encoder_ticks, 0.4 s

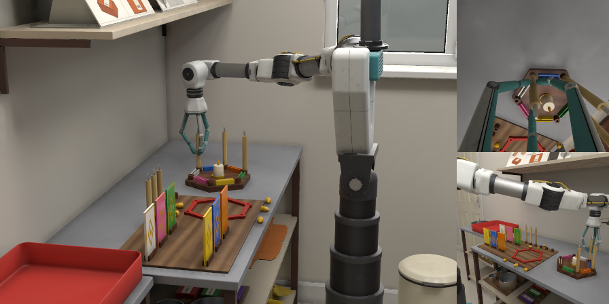R joints 71 47 -59 36 -112 89 -20, 645 -529 99, -3 -1 -100, -100 -9 3, 15, tips 0 -12 200, 12 8 200, -13 6 201. Torso joints 361. Base. Camera -194 1854 793, 28 -92 -27, -96 -29 -1
2854,2587,1377,2457,779,3056,1822,15,0,-12,200,12,8,200,-13,6,201,361,0,0,2048

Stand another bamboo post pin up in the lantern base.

2875,2598,1375,2478,779,3083,1831,38,0,-27,200,24,15,200,-25,14,200,361,0,0,2048
